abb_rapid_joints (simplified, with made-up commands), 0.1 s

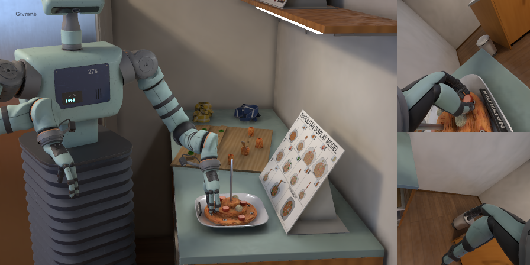R joints 49 67 -47 135 77 -103 105, 420 -204 216, 0 0 -100, 100 0 0, 81, tips 13 -10 103, 18 89 104, 3 90 105. L joints 16 27 -14 104 52 -83 29, 479 221 50, 0 0 -100, -94 33 0, 17, tips 12 -23 105, 18 -52 106, 3 -53 105. Torso joints 306. Base. Camera 1555 -619 752, -76 56 -32, 59 81 0
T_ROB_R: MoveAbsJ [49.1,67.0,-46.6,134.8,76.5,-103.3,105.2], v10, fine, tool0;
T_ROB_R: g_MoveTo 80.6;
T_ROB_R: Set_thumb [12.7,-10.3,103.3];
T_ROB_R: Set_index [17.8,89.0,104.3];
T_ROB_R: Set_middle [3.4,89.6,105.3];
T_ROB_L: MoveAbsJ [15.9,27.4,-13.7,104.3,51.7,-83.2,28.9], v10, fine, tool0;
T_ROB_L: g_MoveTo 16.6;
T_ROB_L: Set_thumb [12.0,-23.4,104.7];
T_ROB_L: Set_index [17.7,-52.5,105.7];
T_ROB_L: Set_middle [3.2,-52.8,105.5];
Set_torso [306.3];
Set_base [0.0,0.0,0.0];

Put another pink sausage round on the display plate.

T_ROB_R: Set_thumb [12.6,-10.3,103.3];
T_ROB_L: MoveAbsJ [15.8,27.2,-14.0,103.5,51.0,-82.1,28.3], v40, fine, tool0;
T_ROB_L: g_MoveTo 1.8;
T_ROB_L: Set_thumb [12.4,-29.7,103.5];
T_ROB_L: Set_index [17.1,-48.9,104.1];
T_ROB_L: Set_middle [3.5,-50.1,104.3];
Set_base [0.2,-0.2,0.0];
